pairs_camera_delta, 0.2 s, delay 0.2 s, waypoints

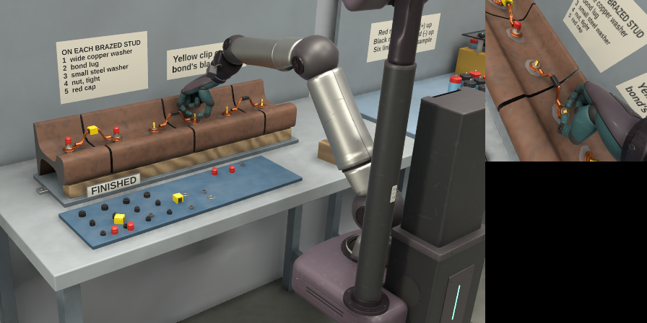R -132 -119 1793, -4 91 41, -93 -19 33, 6, tips 18 32 107, 18 60 108, 6 45 65, -10 42 57, -22 41 52. Base. Camera 1539, 4 -91 -41

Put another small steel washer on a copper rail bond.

position x=+0 y=+3 z=+1 rotation rx=+0.2 ry=-0.3 rz=-0.6 grip=-6 thumb thumb_x=+0 thumb_y=+3 thumb_z=-2 index index_x=+1 index_y=-4 index_z=-2 middle middle_x=+0 middle_y=+0 middle_z=+0 ring ring_x=+0 ring_y=+0 ring_z=+0 little little_x=+0 little_y=+0 little_z=+0 | base forward=-1 left=+0 turn_left=+0.0
